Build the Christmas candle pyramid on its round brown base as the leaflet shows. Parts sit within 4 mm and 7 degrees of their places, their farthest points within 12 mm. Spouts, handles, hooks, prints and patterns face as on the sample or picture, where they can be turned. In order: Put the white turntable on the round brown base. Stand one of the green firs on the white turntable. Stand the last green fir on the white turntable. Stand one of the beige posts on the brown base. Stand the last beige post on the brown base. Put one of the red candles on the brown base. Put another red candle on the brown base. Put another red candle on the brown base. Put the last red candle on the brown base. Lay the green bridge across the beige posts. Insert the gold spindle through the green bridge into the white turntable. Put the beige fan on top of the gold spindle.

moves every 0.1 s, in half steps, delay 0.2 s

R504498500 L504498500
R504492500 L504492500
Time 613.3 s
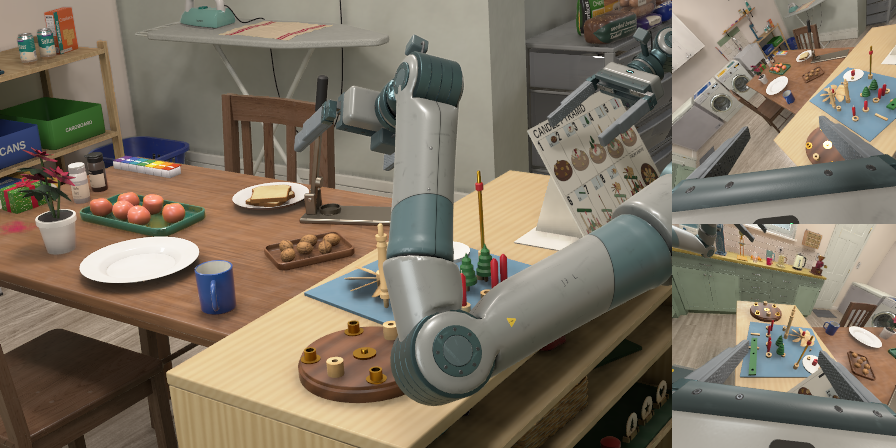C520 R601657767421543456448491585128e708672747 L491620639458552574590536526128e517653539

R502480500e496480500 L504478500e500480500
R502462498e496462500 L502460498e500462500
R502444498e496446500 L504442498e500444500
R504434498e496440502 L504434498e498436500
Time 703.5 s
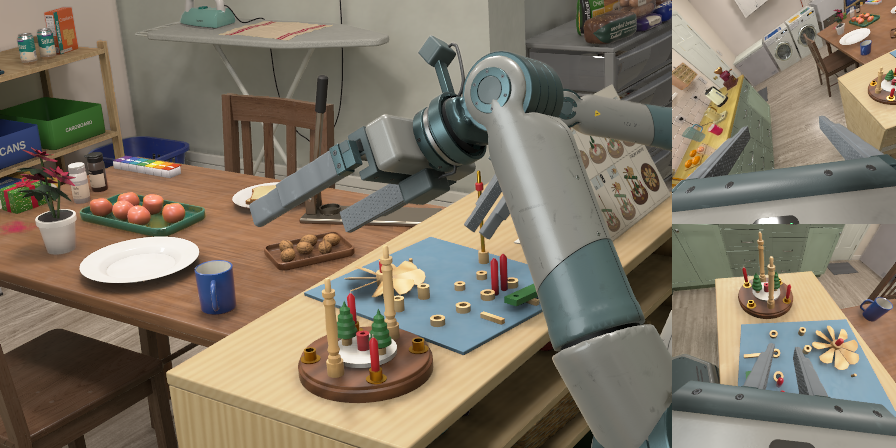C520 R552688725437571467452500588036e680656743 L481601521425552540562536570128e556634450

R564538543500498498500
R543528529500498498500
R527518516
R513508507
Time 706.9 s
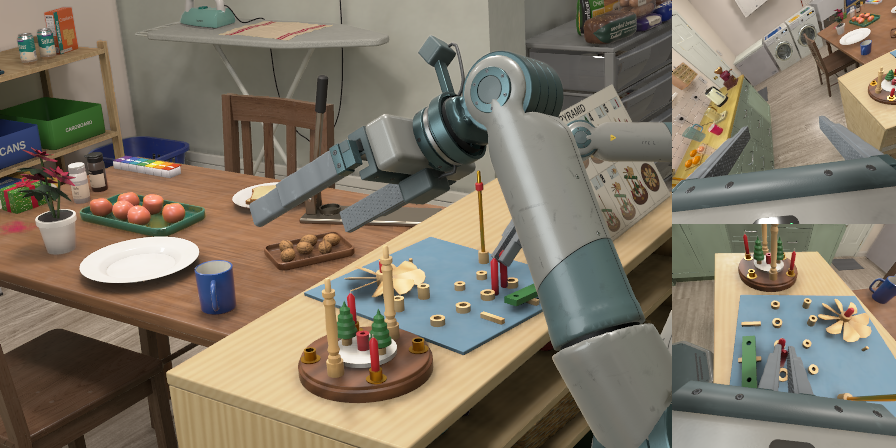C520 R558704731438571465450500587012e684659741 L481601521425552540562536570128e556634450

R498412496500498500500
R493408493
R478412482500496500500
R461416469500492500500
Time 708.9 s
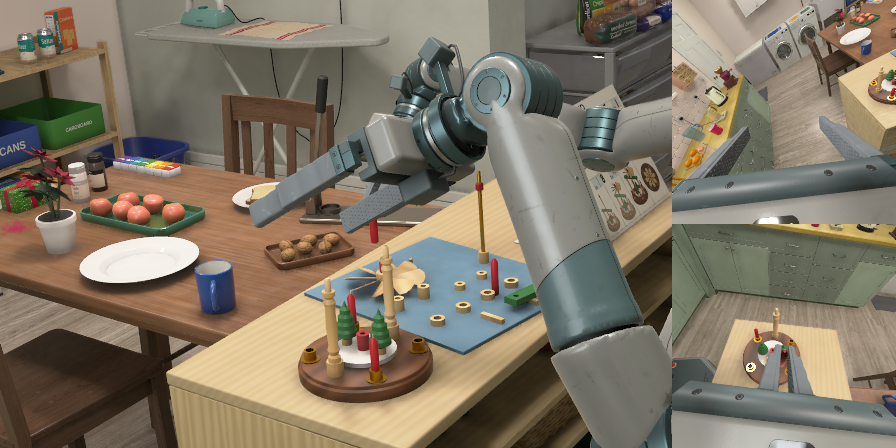C520 R495662684456571444422501563012e603649727 L481601521425552540562536570128e556634450

R419572439500486502500
R425584444500488502500
R434592451500490502500
R444594457502492502500
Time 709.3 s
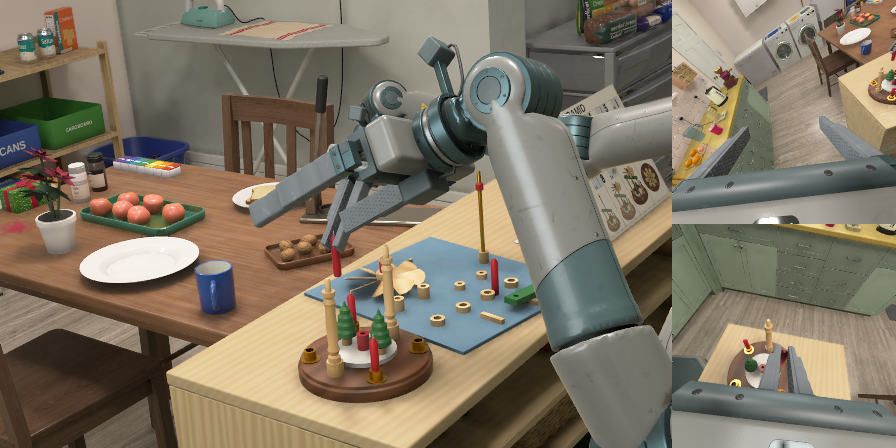C520 R480674673462570440416501555012e588649713 L481601521425552540562536570128e556634450

R457590467502494500500
R470580476502496500500
R483560487
R492540495
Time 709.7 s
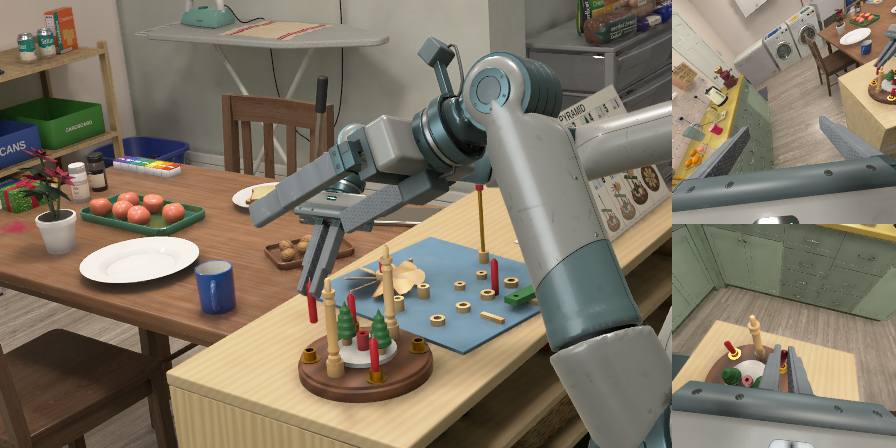C520 R471690666465571439414501551012e580650701 L481601521425552540562536570128e556634450

R498522498500500502500
hold
R504502500
hold
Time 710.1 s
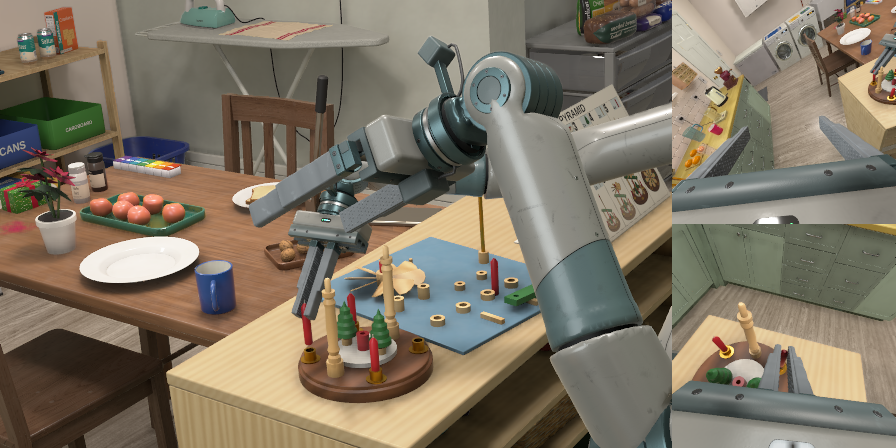C520 R469696665464571439414500550012e579651699 L481601521425552540562536570128e556634450

hold
hold
hold
R504494502
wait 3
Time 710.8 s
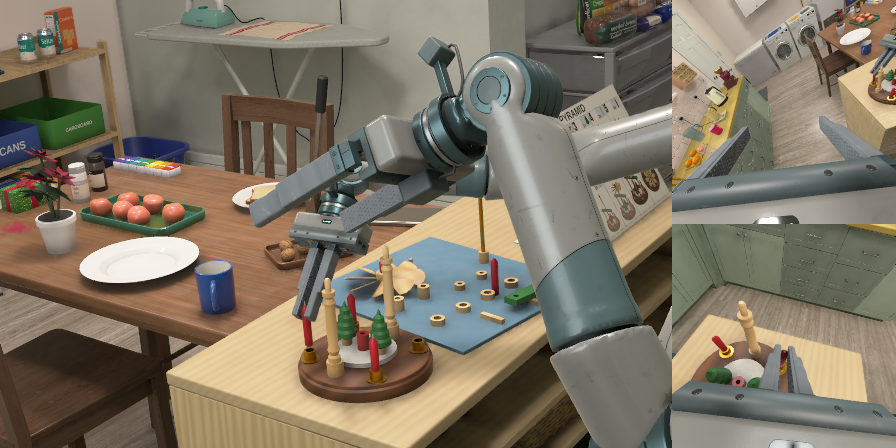C520 R469695665464571439414500550012e579651699 L481601521425552540562536570128e556634450

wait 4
R504504500
R504510500
R504518500
R502520502
R502520502
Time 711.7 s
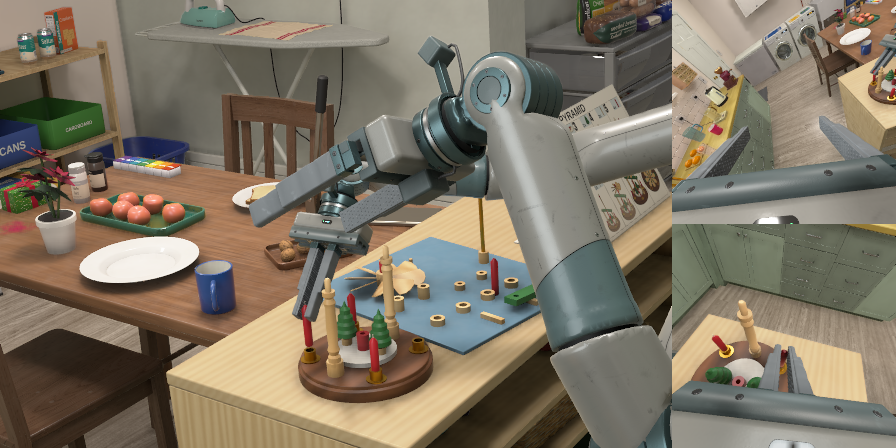C520 R470697665464571439414500550012e579652699 L481601521425552540562536570128e556634450

R504520500
R504522502502500500500
R504522502
R504516502
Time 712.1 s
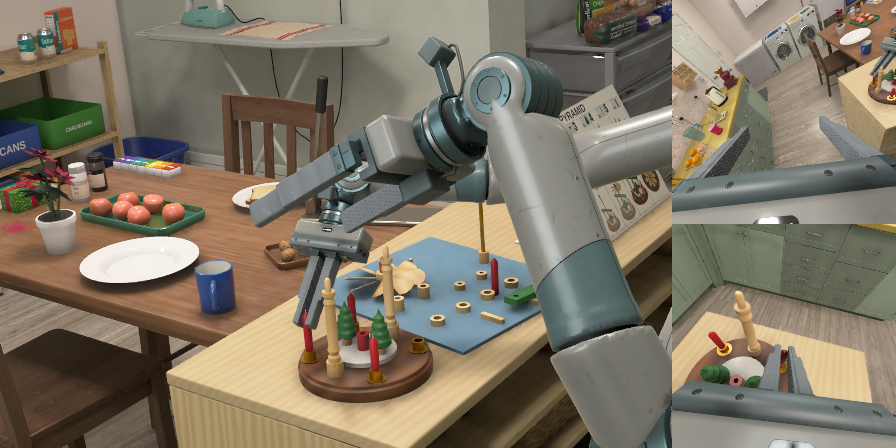C520 R469700665464570439414500550012e579653697 L481601521425552540562536570128e556634450

hold
hold
R504502502
R504498502500500500521
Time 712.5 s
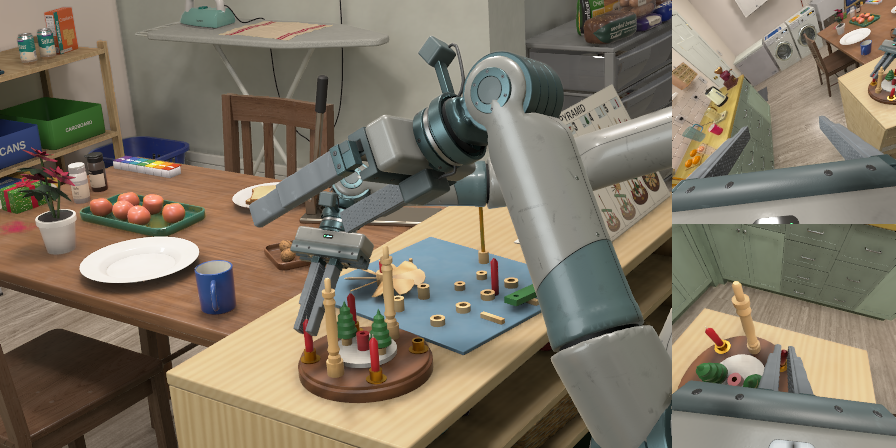C520 R469702665464571439414500550012e579653697 L481601521425552540562536570128e556634450

hold
hold
R502494500
hold
hold
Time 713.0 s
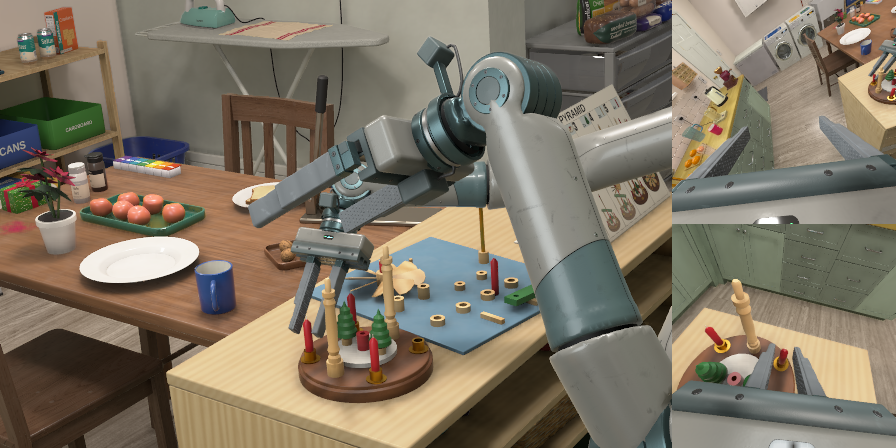C520 R469703665464571439414500550033e579653697 L481601521425552540562536570128e556634450

hold
hold
R506492503
R511484511
R518468523
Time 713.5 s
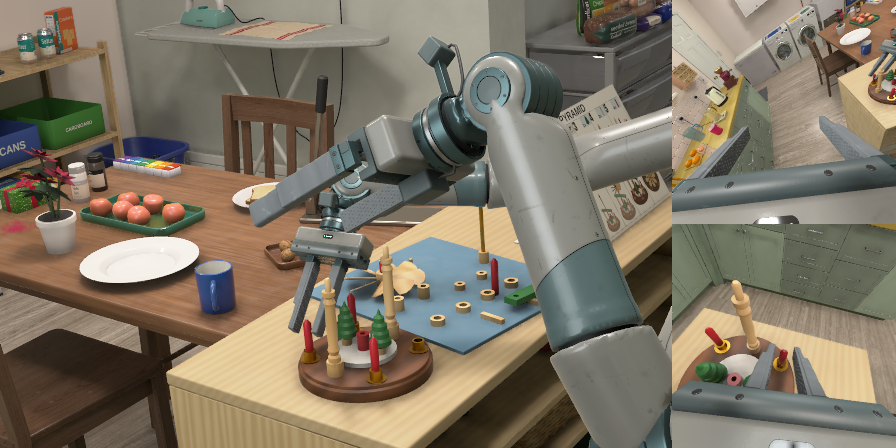C520 R469702665464571439414500550033e579653697 L481601521425552540562536570128e556634450

R527452536
R538430545500504500500e530498548
R551416552500508500500e544498565
R562406551500512500500e558502573
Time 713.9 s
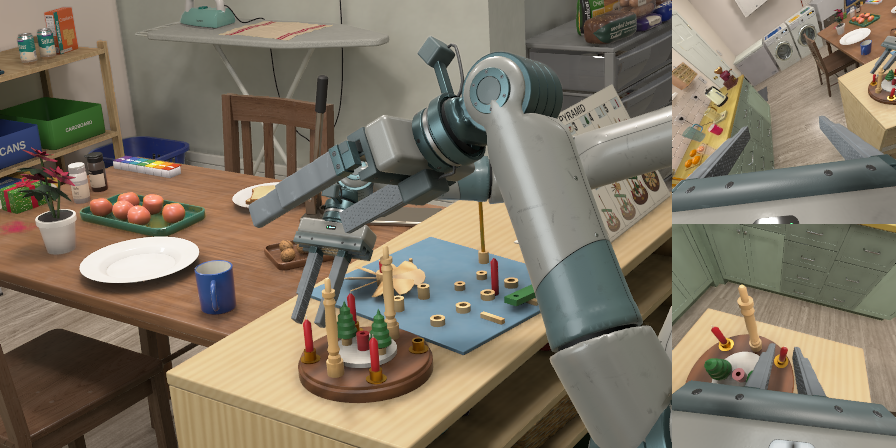C520 R472697669464571439414500551033e583653704 L481601521425552540562536570128e556634450

R570402550500514500500
R576404548498518500500
R578412548498518500500
R574426546498518500500
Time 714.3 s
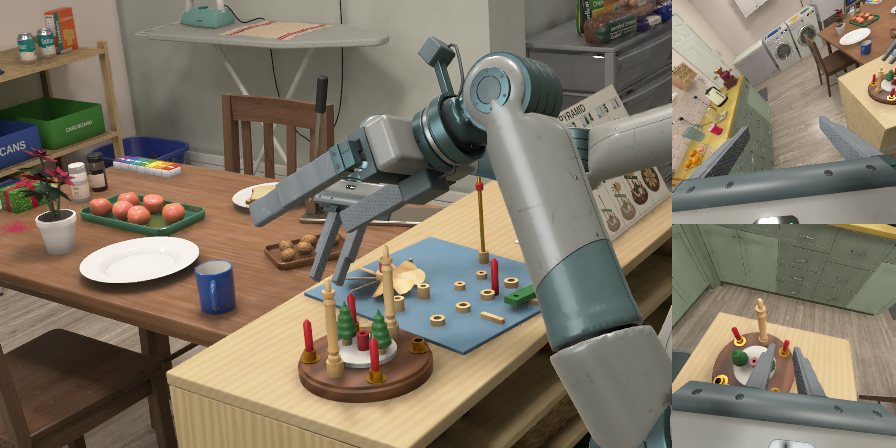C520 R483681678459571443418499557033e594653717 L481601521425552540562536570128e556634450

R568444542498516498500
R566468543498516498500
R570490544498516500503
R581514551498518500500
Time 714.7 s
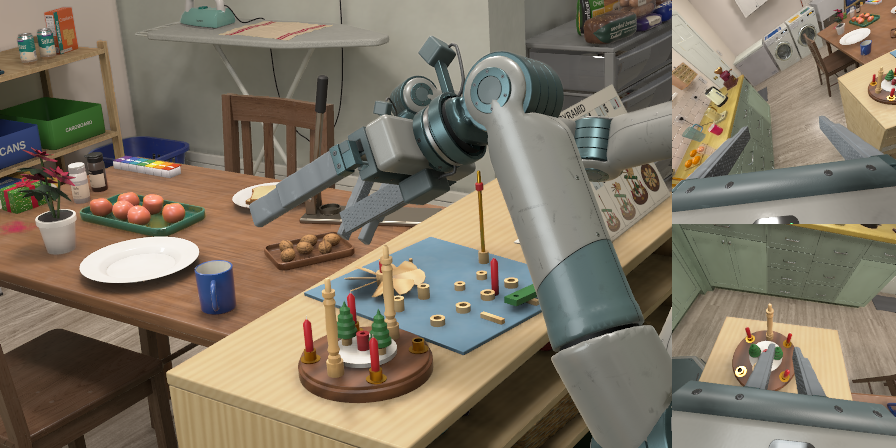C520 R495669686453571447425499566033e607653728 L481601521425552540562536570128e556634450

R593532558500522500500
R602540566500524500500e622540540
R606546567500526500500
R606548569498526500500
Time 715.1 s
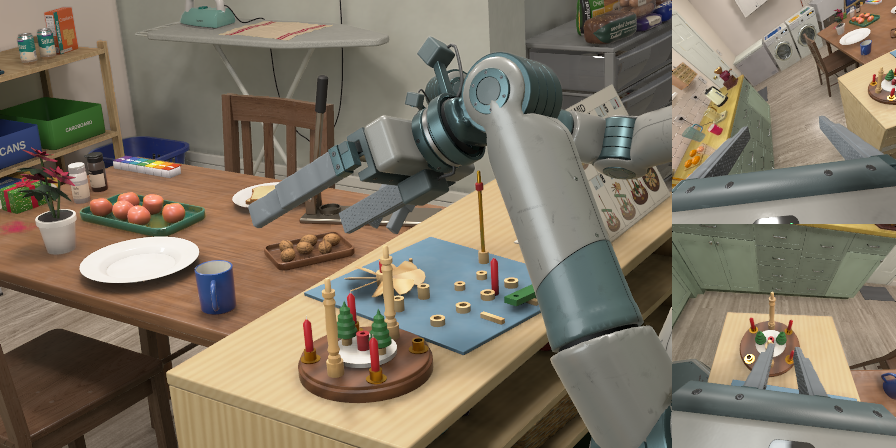C520 R509672695447571454434499575036e625658736 L481601521425552540562536570128e556634450

R608550569498526500500
R608550569498526500500
R608550569500526500500
R608550569500526498500
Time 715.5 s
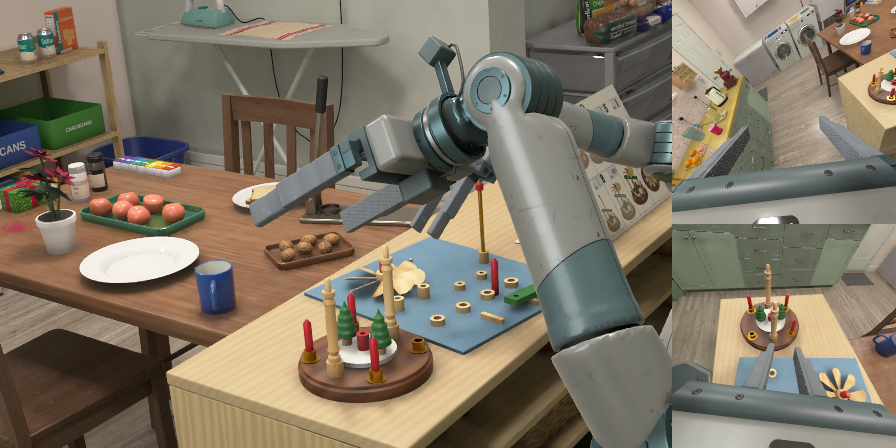C520 R527680707440571462447500585036e651662741 L481601521425552540562536570128e556634450

R608552569500526498500
R604554568500526500500
R598556562500524500500
R583554551500520500500
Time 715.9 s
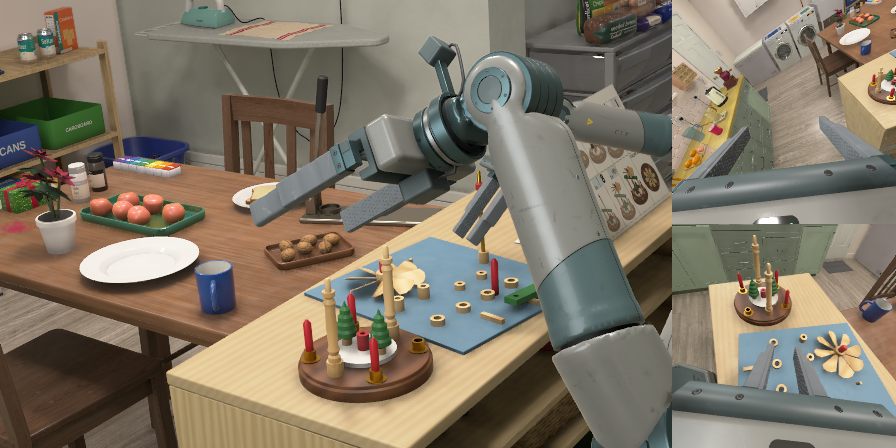C520 R546689719435571473461500592036e676660743 L481601521425552540562536570128e556634450

R564550541500516500500
R542538527500510500500
R525526514
R513512507
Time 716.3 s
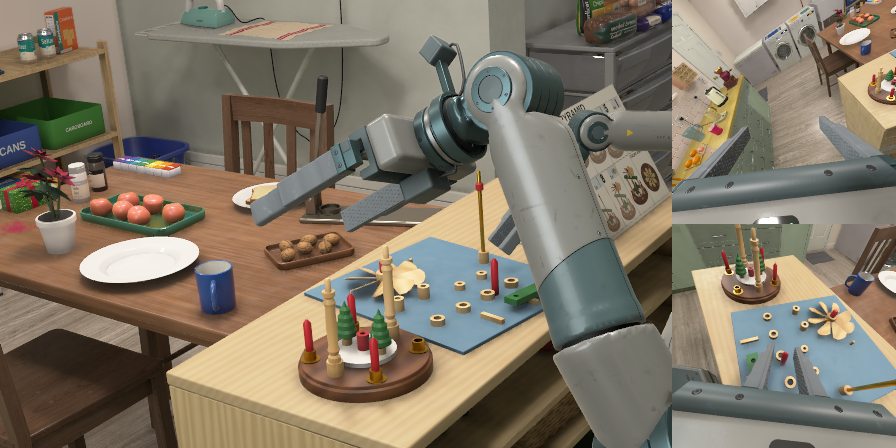C520 R560699728432570481473500596036e691655742 L481601521425552540562536570128e556634450

hold
R502500500
hold
hold
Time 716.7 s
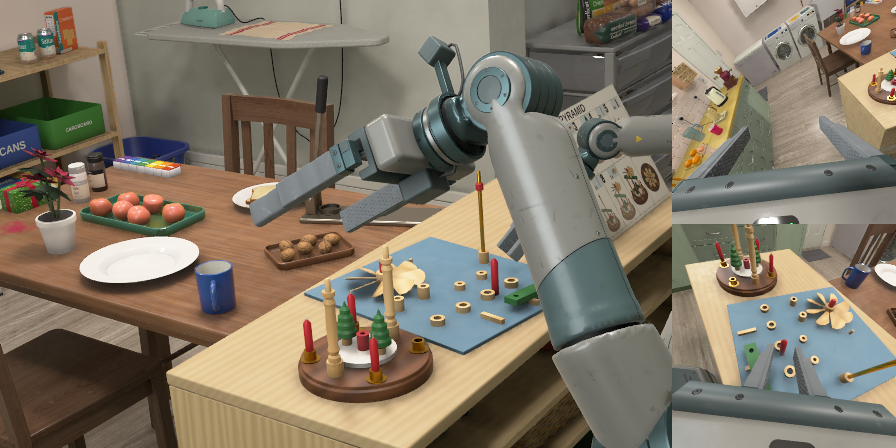C520 R562701729432571481474500596036e693654741 L481601521425552540562536570128e556634450

hold
hold
R500500498
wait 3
R496504498
R490512497
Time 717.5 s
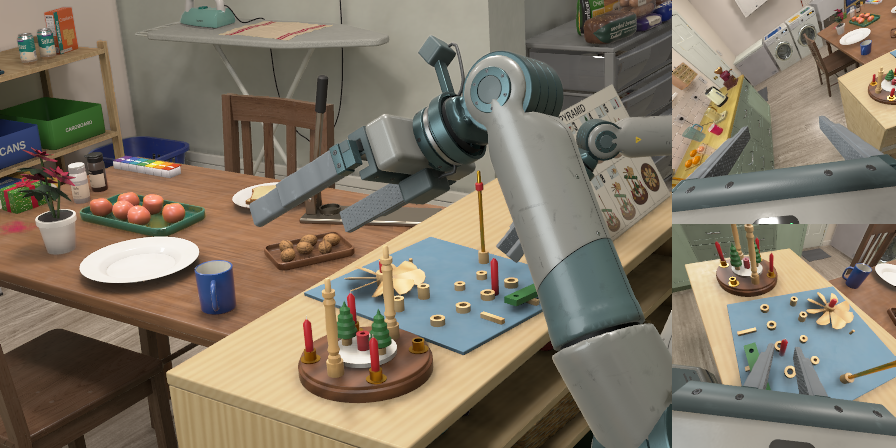C520 R561702729432571481474500596036e692655741 L481601521425552540562536570128e556634450

R477524492500502500500
R469532491
R465536489
R467534491
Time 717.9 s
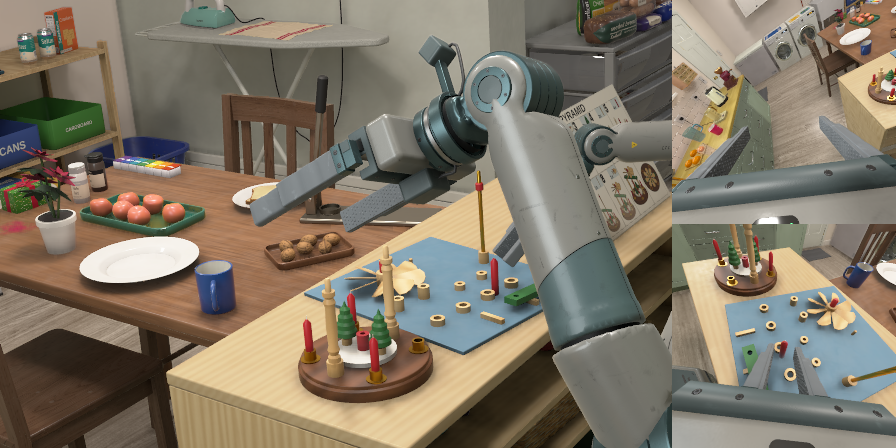C520 R558705728432571482474500597036e689659740 L481601521425552540562536570128e556634450

R473528492
R481520494
R492510497
hold
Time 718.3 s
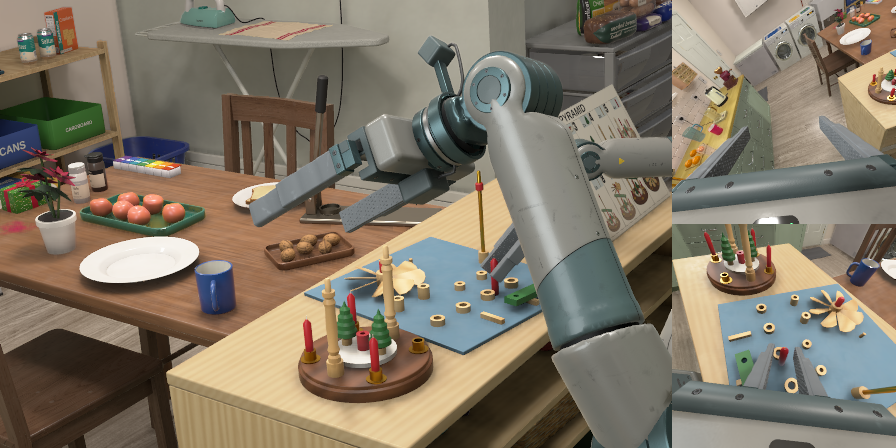C520 R552711727432571482474500597036e683665738 L481601521425552540562536570128e556634450

hold
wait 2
R502498500500500500464
hold
hold
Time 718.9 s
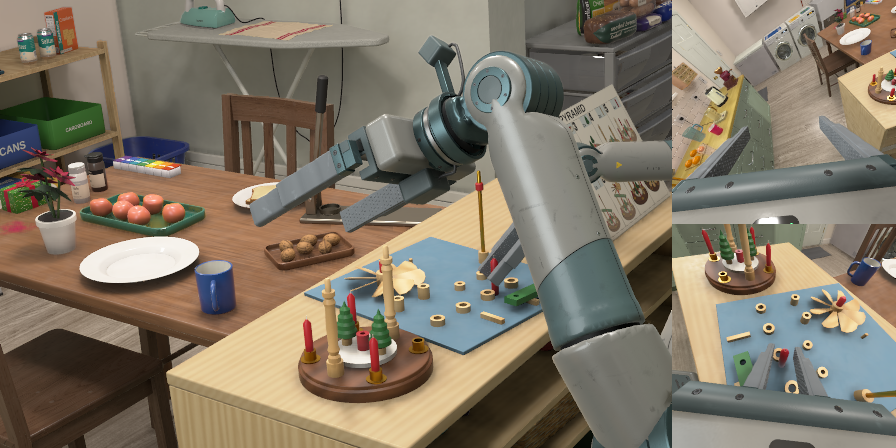C520 R552711726432571482475500597036e683666738 L481601521425552540562536570128e556634450

hold
hold
R502490500
R500482500
R498468496
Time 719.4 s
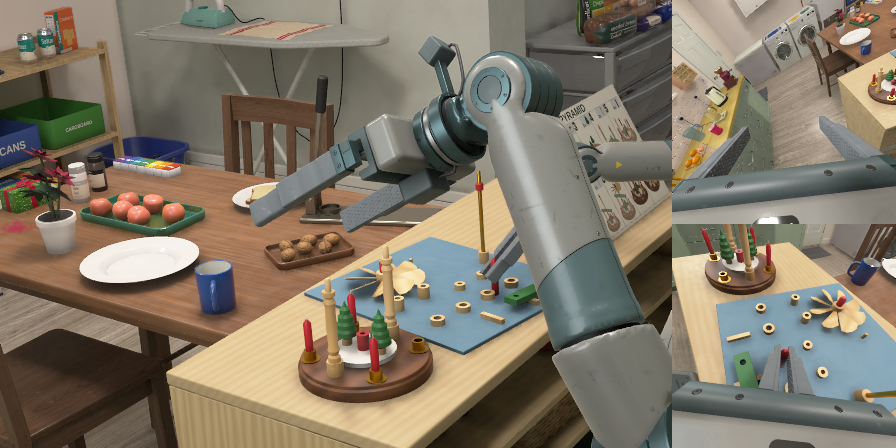C520 R552711726432571482474500597012e683666738 L481601521425552540562536570128e556634450

R493458489
R481454467
R467460447
R451468422
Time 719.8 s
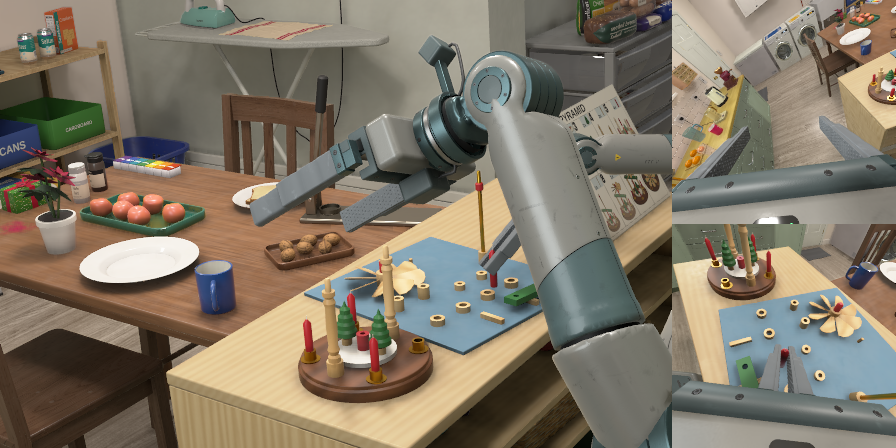C520 R551705724432571482475500597012e681664739 L481601521425552540562536570128e556634450

R438476405
R431482391
R426482388
R426484384
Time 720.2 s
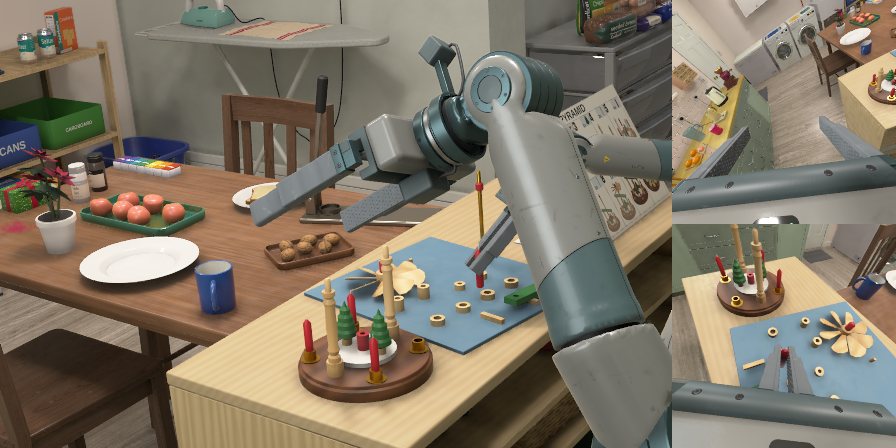C520 R540701710432571482475500597012e668672736 L481601521425552540562536570128e556634450

R426484384
R426482384
R428482386
R431486391
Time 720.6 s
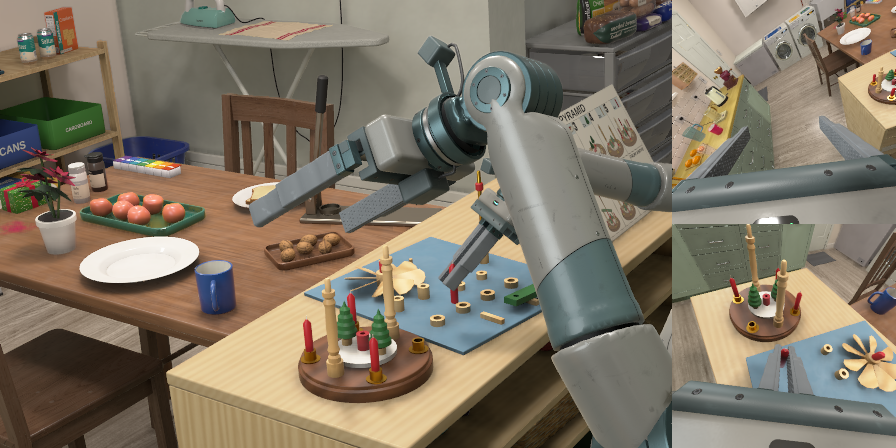C520 R527698689432571482475500597012e648681728 L481601521425552540562536570128e556634450

R438490401
R451500422
R465508443
R481516465
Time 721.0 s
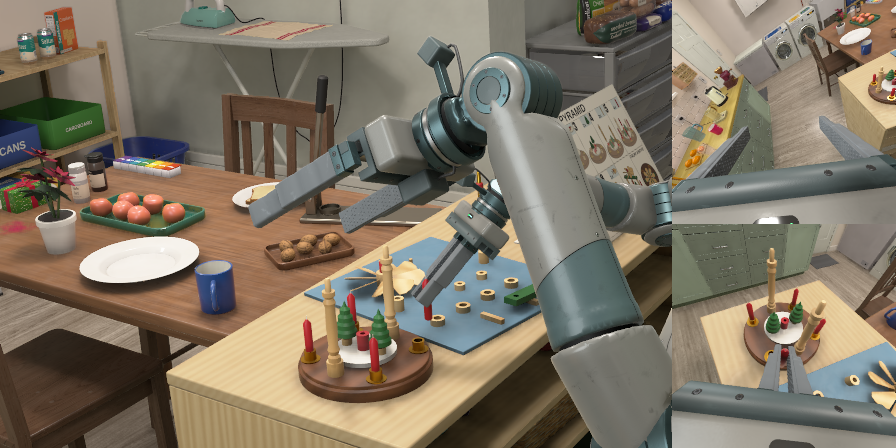C520 R516697673432571482475500597012e633684720 L481601521425552540562536570128e556634450

R493516483
hold
hold
R502500500
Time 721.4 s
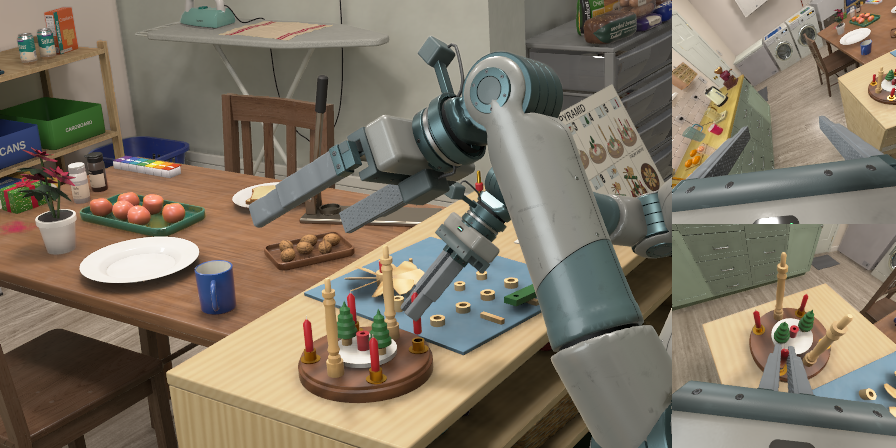C520 R512700667432571482475500597012e627687714 L481601521425552540562536570128e556634450

hold
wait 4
R504496504
hold
hold
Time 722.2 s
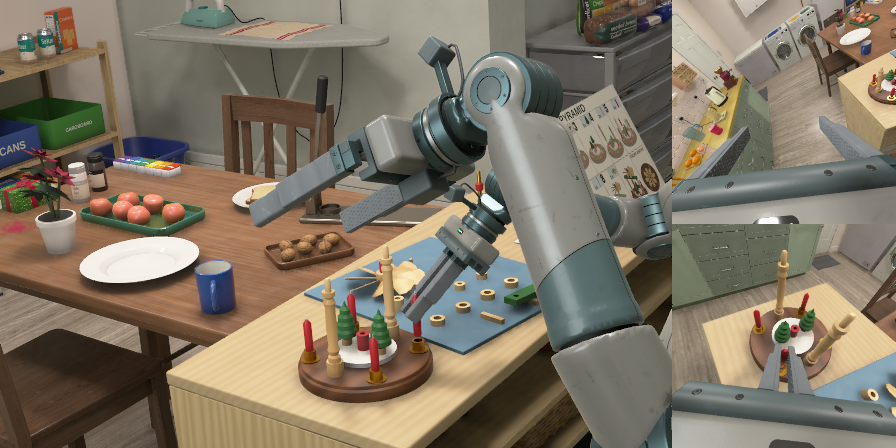C520 R512700667432571482475500597012e627687714 L481601521425552540562536570128e556634450

hold
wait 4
R502506500
R502512500
R502518500
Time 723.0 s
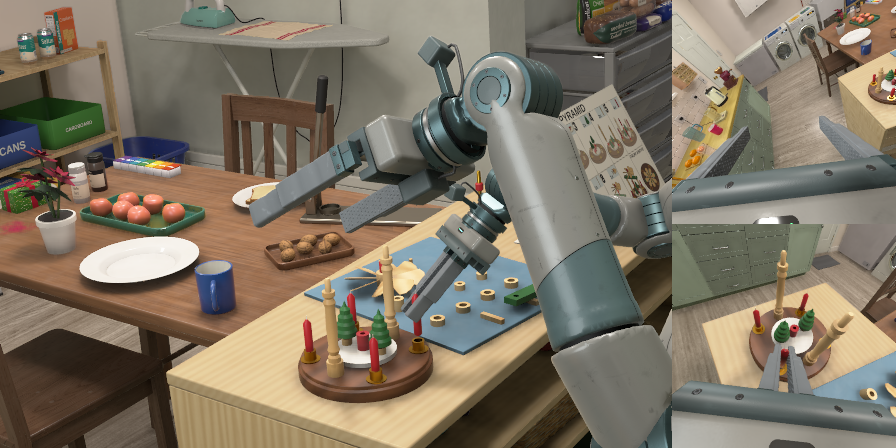C520 R512700667432571482475500597012e627687714 L481601521425552540562536570128e556634450

R502518500
R502520500
R502522500
R502522502
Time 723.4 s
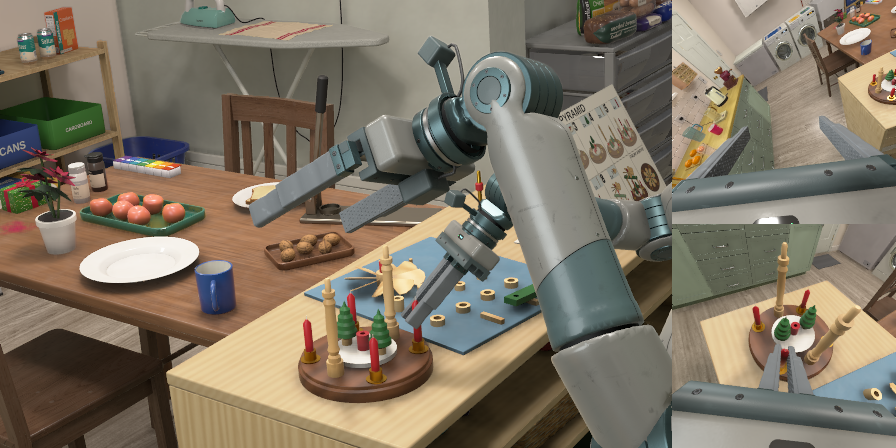C520 R512703667432571482474500597012e629689713 L481601521425552540562536570128e556634450

R502522502
R502514502
hold
hold
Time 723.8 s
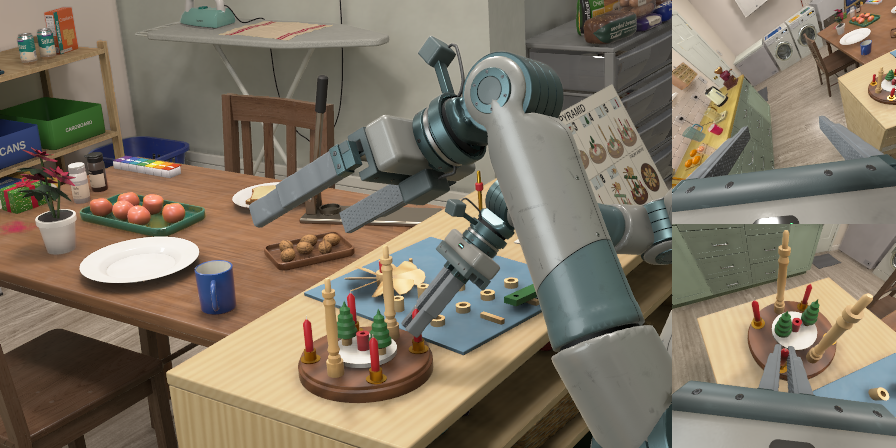C520 R512706667432571482474500597012e630690713 L481601521425552540562536570128e556634450

hold
R502508502
R502510502
R502512502
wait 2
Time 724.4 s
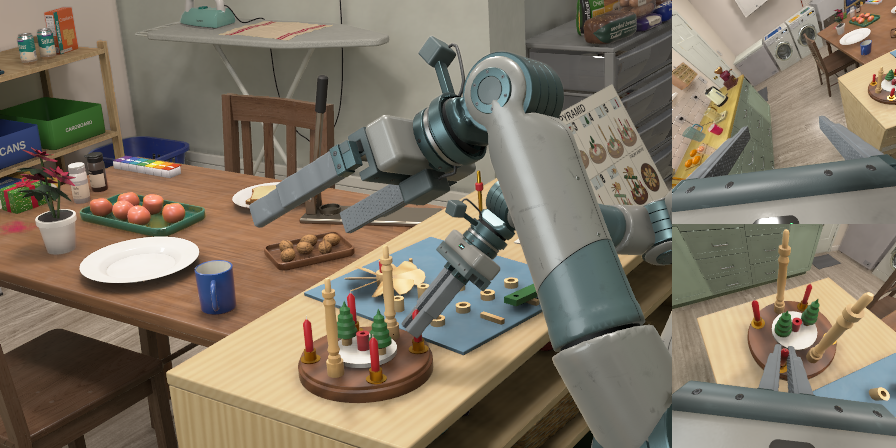C520 R512706667431570482474500597012e630690713 L481601521425552540562536570128e556634450

R502506502
R502500502500500498521
hold
hold
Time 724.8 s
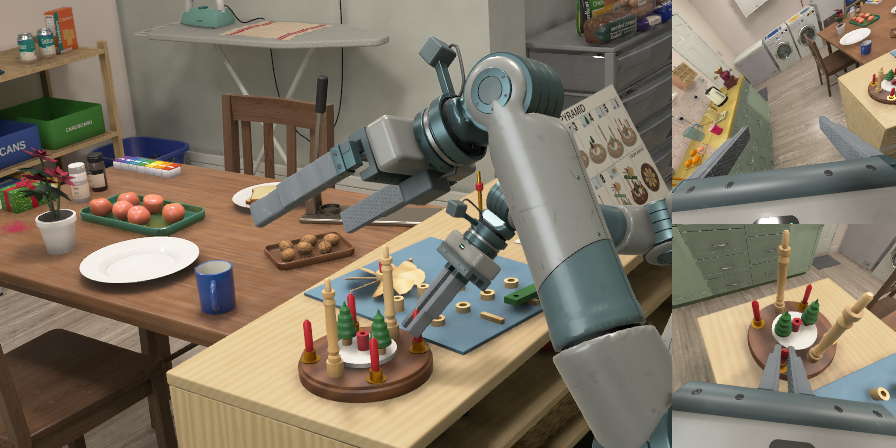C520 R512707667432571482474500597030e630690713 L481601521425552540562536570128e556634450

hold
hold
hold
hold
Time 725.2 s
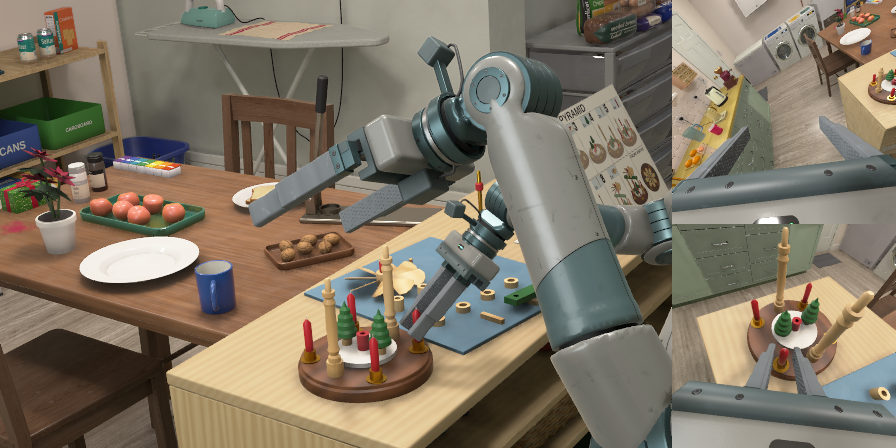C520 R512707667432571482474500597033e630690713 L481601521425552540562536570128e556634450

hold
R506492501
R514486503
R529470510
R546460516500498500503
R563456531500494500500
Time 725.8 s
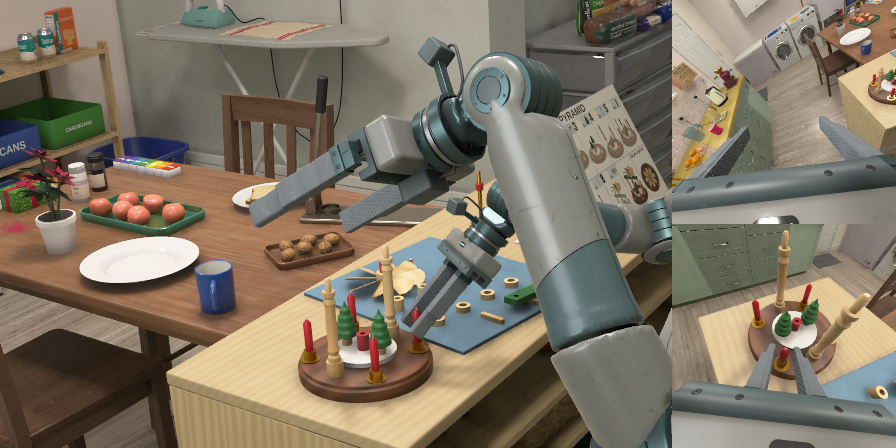C520 R514705668432571482474500597033e631689714 L481601521425552540562536570128e556634450

R576460546500492500500
R586476565498486500500
R591492577498482500505
R596506588496478502500
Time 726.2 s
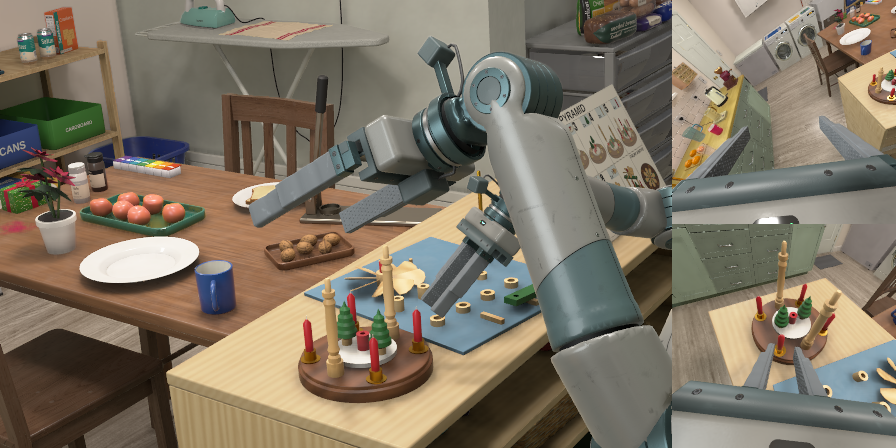C520 R526698675433571479470500595036e641684723 L481601521425552540562536570128e556634450

R596510594496476502500
R596514596496476502500
R597514598496476502505
R597514598496476502500
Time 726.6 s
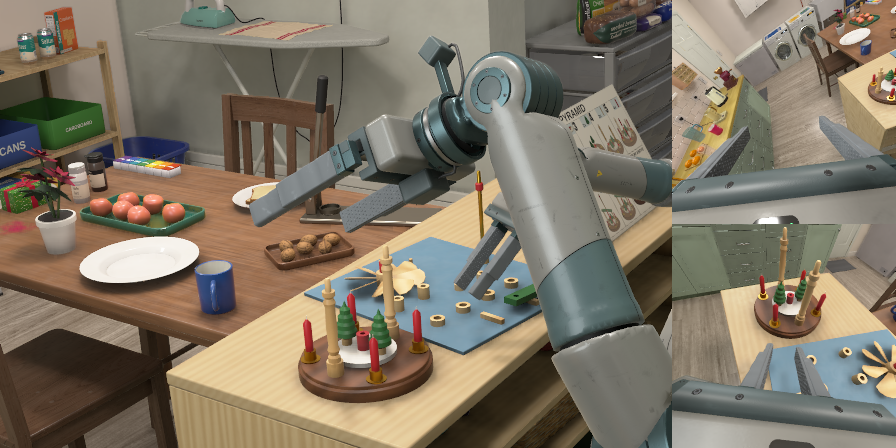C520 R542700690436570468457502590041e665674735 L481601521425552540562536570128e556634450

R597514598496476502500
R597514598496476500500
R596514596498476500505
R596514594498476502500
